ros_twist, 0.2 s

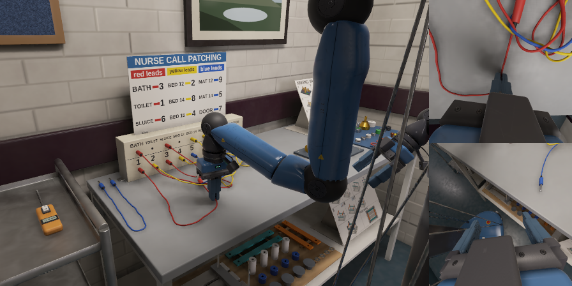R 284 34 882, -6 68 -73, 100 9 0, 94. L 227 476 807, 3 1 -100, 54 -84 0, 3. Base. Camera -560 358 1269, 93 14 -35, 15 -99 0

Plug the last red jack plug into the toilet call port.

right_twist: {linear: {x: 0.000, y: 0.000, z: 0.000}, angular: {x: 0.00, y: 0.00, z: 0.00}}
right_gripper: {position: 0.094}
left_twist: {linear: {x: -0.010, y: -0.002, z: -0.001}, angular: {x: 0.00, y: -0.01, z: -0.02}}
left_gripper: {position: 0.000}
cmd_vel: {linear: {x: 0.000, y: 0.000}, angular: {z: 0.00}}
